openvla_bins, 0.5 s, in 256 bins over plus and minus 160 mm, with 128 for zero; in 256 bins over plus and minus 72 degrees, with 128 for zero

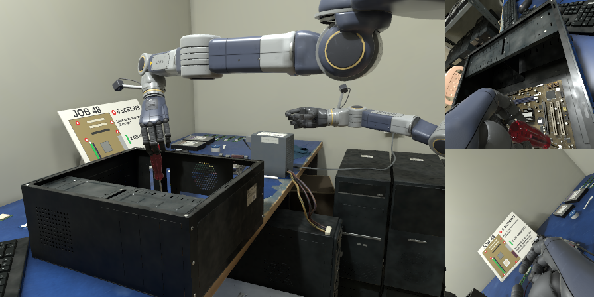R 236 -112 1230, -85 18 -49, -52 -20 83, 8, tips 18 31 106, 18 63 108, 7 44 74, -10 40 66, -21 39 60. L -191 -1 978, 11 93 36, -3 -36 93, 23, tips 13 -29 124, 21 -68 125, 3 -66 125, -13 -62 121, -28 -65 109. Base. Camera 411, -2 -97 -24

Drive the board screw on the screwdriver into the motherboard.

128 128 128 128 128 128 21 128 128 128 128 128 128 128 128 128 128 128 128 128 128 128 131 129 128 131 154 140 20 128 128 128 128 128 128 128 128 128 128 128 128 128 128 128 128 128 128
